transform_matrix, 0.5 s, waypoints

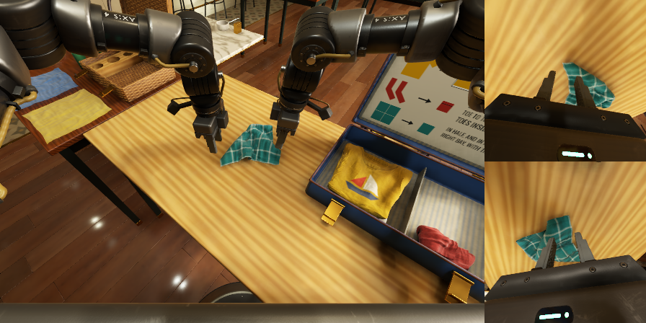R 556 -111 111, 1 9 -100, -98 19 1, 37. L 541 78 109, 0 -5 -100, 98 -22 1, 38. Base. Head 0 52. Camera 126 0 556, 61 0 -79, 0 -100 0
right matrix: -0.191 -0.982 0.010 0.556 -0.978 0.191 0.089 -0.111 -0.090 0.007 -0.996 0.111; gripper: 0.037
left matrix: 0.217 0.976 0.002 0.541 0.975 -0.216 -0.051 0.078 -0.050 0.013 -0.999 0.109; gripper: 0.038
base: 0.000 0.000 0.000
head: 0.001 0.909

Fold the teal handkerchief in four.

right matrix: -0.191 -0.981 0.018 0.558 -0.978 0.192 0.081 -0.108 -0.083 -0.002 -0.997 0.047
left matrix: 0.693 0.720 -0.004 0.541 0.720 -0.693 0.002 0.065 -0.001 -0.004 -1.000 0.047
